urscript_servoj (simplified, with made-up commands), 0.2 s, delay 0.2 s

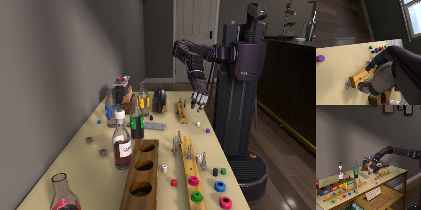R joints 112 59 -118 78 91 -43 -15, 612 -367 921, 18 -31 -93, 87 49 1, 16, tips 12 20 104, 13 60 106, 6 37 62, -8 34 55, -18 33 50. Torso joints 550. Base. Camera 1447 -470 1245, -93 -6 -35, -6 100 -1
servoj([1.9470, 1.0306, -2.0517, 1.3668, 1.5888, -0.7471, -0.2622])
rq_move(204)
set_thumb([0.012, 0.020, 0.104])
set_index([0.013, 0.060, 0.106])
set_middle([0.006, 0.037, 0.062])
set_ring([-0.008, 0.034, 0.055])
set_little([-0.018, 0.033, 0.050])
set_torso([0.550])
set_base([0.000, 0.000, 0.0000])

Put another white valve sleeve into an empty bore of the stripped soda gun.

rq_move(205)
set_thumb([0.012, 0.019, 0.104])
set_middle([0.006, 0.036, 0.061])
set_little([-0.018, 0.033, 0.049])
set_base([0.120, 0.037, -0.1113])
